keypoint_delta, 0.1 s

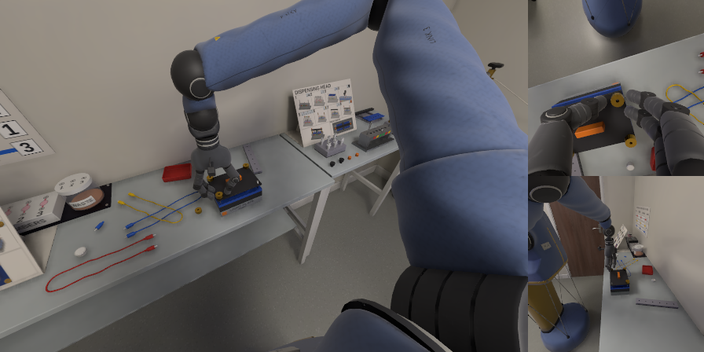R -150 461 449, 0 100 0, -99 0 -16, 30, tips 0 -27 177, 15 26 178, -15 26 178. Base. Camera 591, 0 66 75, 100 0 0

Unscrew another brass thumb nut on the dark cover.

R501510500493500499505499500t500504500i500497500m500496500 B500500500
